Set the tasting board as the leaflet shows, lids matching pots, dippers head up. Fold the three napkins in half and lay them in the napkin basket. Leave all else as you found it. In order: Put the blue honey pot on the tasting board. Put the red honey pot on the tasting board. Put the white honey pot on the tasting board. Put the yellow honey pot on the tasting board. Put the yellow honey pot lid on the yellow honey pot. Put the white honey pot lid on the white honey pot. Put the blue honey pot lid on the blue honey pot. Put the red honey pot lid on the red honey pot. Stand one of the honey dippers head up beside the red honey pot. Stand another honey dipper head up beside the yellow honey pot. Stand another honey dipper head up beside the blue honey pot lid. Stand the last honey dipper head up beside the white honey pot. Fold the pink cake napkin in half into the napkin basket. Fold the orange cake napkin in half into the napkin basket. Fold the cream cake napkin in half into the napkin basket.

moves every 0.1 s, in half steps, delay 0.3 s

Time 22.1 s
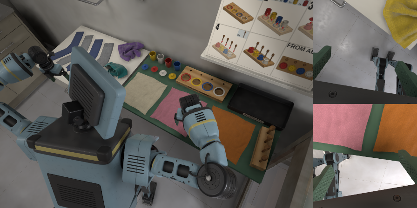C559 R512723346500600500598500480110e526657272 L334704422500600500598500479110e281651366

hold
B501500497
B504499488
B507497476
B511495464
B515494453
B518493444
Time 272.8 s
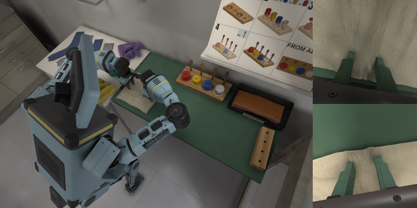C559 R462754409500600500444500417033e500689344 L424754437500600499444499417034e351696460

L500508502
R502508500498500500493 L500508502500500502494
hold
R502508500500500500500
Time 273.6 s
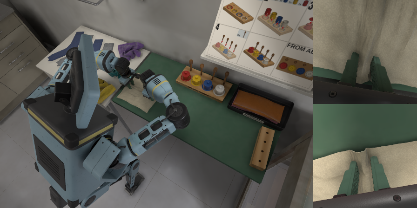C559 R462754409500600500444500417021e500689344 L424754437500600499444499417022e351696460

hold
R502506500500500500494 L498510500500500500494
hold
R502508502 L498508500
hold
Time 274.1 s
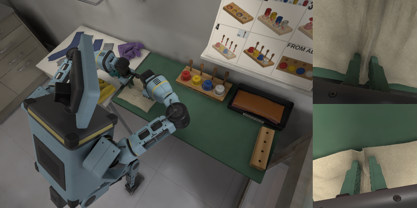C559 R462754409500600500444500417010e500689344 L424754437500600499444499417010e351696460

R502508502498500500497 L500508502500500502497
R502508500500500500497
R500508500500500500503 L498508500500500502505
hold
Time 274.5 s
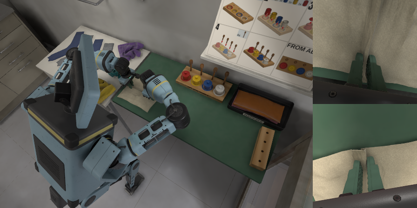C559 R463754410500600500444499417004e500689344 L424754437500600499444499417003e351696460

R500506500498500500495 L498508500500500500495
hold
R500508498
hold
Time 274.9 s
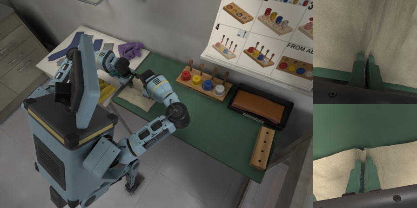C559 R463754410500600500444500417002e500689344 L424754437500600499444500417002e351696460

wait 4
R500498498500500500500 L498498500
R500486498500502500500 L498488500500502500500
R500468500 L500470500502502500500
R500458500502502498500 L500458500502502500500
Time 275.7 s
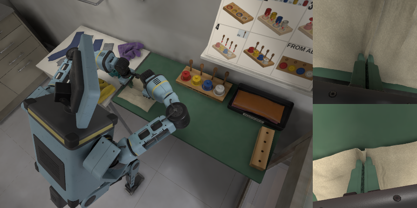C559 R463754410500600500444500417002e500689344 L424754437500600499444499417002e351696460

R500454500502502498500 L500454500504502498500
R500454500 L500458500504502498500
R500454502500502500500e496470496 L500456500504502498500
R500456500502502498500 L500456500504502498500
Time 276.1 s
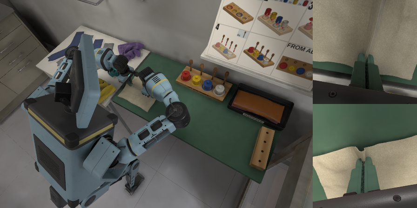C559 R463746409501600501442501418002e500685343 L424747437501600501442501418002e351692460

R502456500 L502456500506500496500
R504456502502498498500 L502458498508498494500e498470498
R504456502 L502456498508498494500e494468496
R502454502502498498500 L500454498508498494500e494470496
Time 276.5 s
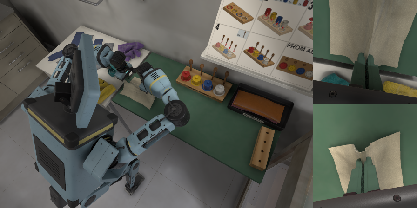C559 R463736410502600502442502419002e500680342 L424737438503600504442505419002e350687460

R502458502502498498500 L500456498510498494500
R504458502502496498500 L502458498510496494500
R510466504504494498500 L506466494510494494500
R516478504504490498500 L508478490512490494500
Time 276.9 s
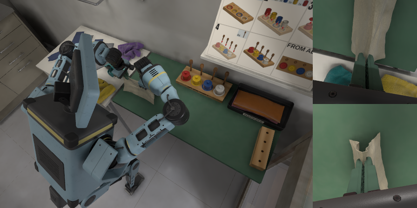C559 R463727410503600503443504418002e499675341 L424727437508599511444514419002e349680459

R520486504504488500500 L512486486514488494500
R520490504504488498500 L512492484514488494500
R520492504504486498500 L512492484514486494500
R520492504504486498500 L512492484514486494500
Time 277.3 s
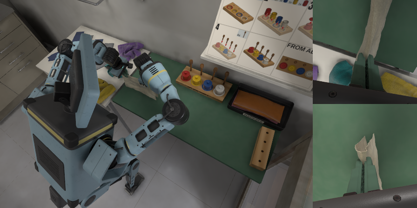C559 R466721411503600506449507414002e499673340 L426722435511597520450523417002e351676457

R522492504504486498500 L514492484514486494500
R522492504506486498500 L512492484514486494500
R520492506506486498500 L512492484514486494500e524478482
R520492506504486498500 L512492484514488494500e524476480
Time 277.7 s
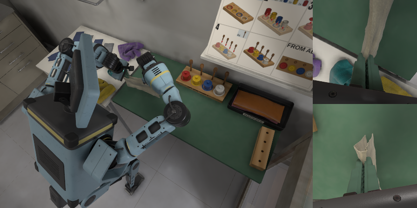C559 R471719411504599509458510410002e500674338 L429720432513594531460534415002e356673454

R522492504504486498500 L512490482514488494500
R522490504504486498500 L512490484514486494500
R518492504504488498500 L510492486512488496500
R516494504504490498500 L510494488510490496500
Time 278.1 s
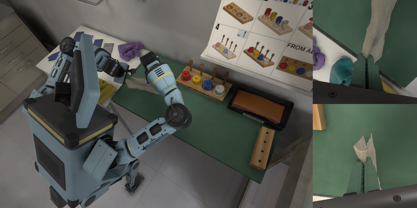C559 R475717412505599514468514406002e501675335 L431718428514590542470544415002e362668450

R512496504502492500500 L508494490508492496500
R510496502502494500500 L504496492506494496500
L502498496504496498500
hold
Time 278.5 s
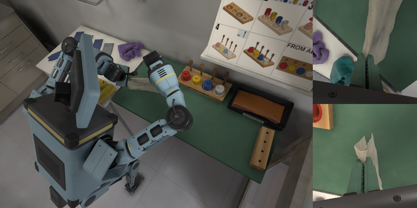C559 R479716413504599516475517405002e502675334 L433717425513586550478552417002e367666446

hold
hold
hold
hold
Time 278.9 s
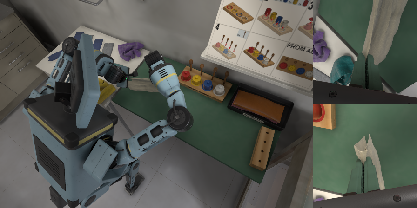C559 R480716413504598517476518404002e502675333 L434716425513585552480553418002e368665445

hold
hold
hold
hold
